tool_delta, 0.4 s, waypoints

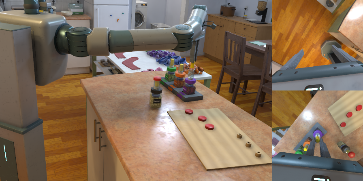R 340 440 1537, 0 100 0, -55 0 -84, 19. L -561 362 1777, 0 100 0, 91 0 -41, 128. Base. Camera 668, 2 39 92, 100 -5 0

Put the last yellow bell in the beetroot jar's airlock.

R500499507500500500481 L500500500500500500500 B500500500
